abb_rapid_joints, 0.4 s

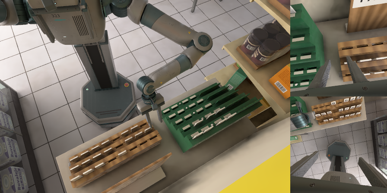R joints 133 10 -80 101 -44 96 -82, 359 53 643, 0 0 -100, 0 -100 0, 128. L joints 64 60 -79 125 47 -86 86, 577 347 187, 41 15 -90, 35 -94 0, 51. Torso joints 828. Base. Camera 867 236 1150, -42 7 -90, 14 99 1
T_ROB_R: MoveAbsJ [133.5,9.8,-79.7,100.9,-44.3,96.4,-82.2], vmax, fine, tool0;
T_ROB_R: g_MoveTo 128.0;
T_ROB_L: MoveAbsJ [64.2,59.8,-78.8,124.7,47.3,-85.7,85.8], vmax, fine, tool0;
T_ROB_L: g_MoveTo 50.7;
Set_torso [828.0];
Set_base [0.0,0.0,0.0];

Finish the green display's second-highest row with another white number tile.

T_ROB_R: MoveAbsJ [133.4,9.8,-79.8,101.1,-44.4,96.3,-82.0], vmax, fine, tool0;
T_ROB_L: MoveAbsJ [62.1,53.7,-81.1,123.0,42.9,-86.9,90.3], vmax, fine, tool0;
T_ROB_L: g_MoveTo 50.2;
Set_torso [829.3];
Set_base [0.0,-0.1,0.0];
